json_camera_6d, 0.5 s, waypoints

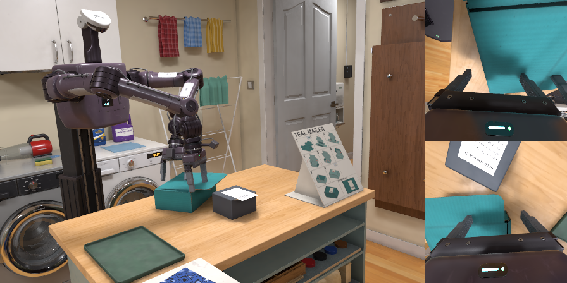R -52 156 1334, 13 98 15, -35 19 -92, 110. L -154 147 1465, -3 98 -20, 85 -7 -52, 110. Base. Camera 1366, -5 -98 -20
{"right": {"position": [-0.052, 0.156, 1.334], "rotation": [0.926, -0.067, -0.371, -0.353, 0.188, -0.917], "gripper": 0.110}, "left": {"position": [-0.154, 0.147, 1.465], "rotation": [0.525, 0.185, 0.831, 0.850, -0.075, -0.521], "gripper": 0.110}, "base": [0.000, 0.000, 0.000]}

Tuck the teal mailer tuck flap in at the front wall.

{"right": {"position": [-0.021, 0.196, 1.337], "rotation": [0.955, -0.069, -0.288, -0.271, 0.191, -0.944], "gripper": 0.110}, "left": {"position": [-0.149, 0.154, 1.460], "rotation": [0.494, 0.182, 0.850, 0.869, -0.075, -0.488], "gripper": 0.110}, "base": [0.000, 0.000, -0.001]}
